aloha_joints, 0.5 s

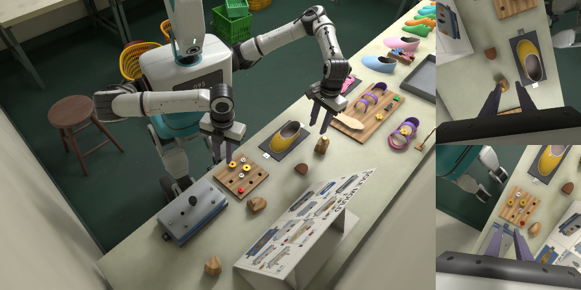R joints 128 18 -105 85 -54 93 -64, 440 -61 178, -1 0 -100, 80 60 -1, 29. L joints -40 130 48 93 119 -89 127, 460 330 133, 0 1 -100, -99 -10 0, 40. Torso joints 208. Base. Camera 954 -328 954, -57 28 -77, 48 88 -4
[-0.691, 2.265, 0.840, 1.630, 2.080, -1.558, 2.222, 0.31, 2.233, 0.317, -1.825, 1.484, -0.944, 1.615, -1.110, 0.23, 0.208, 0.000, 0.000, 0.000]

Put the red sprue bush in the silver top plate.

[-0.691, 2.265, 0.840, 1.630, 2.080, -1.559, 2.221, 0.31, 2.010, 0.174, -1.882, 1.317, -1.096, 1.476, -1.308, 0.23, 0.208, 0.000, 0.000, 0.000]
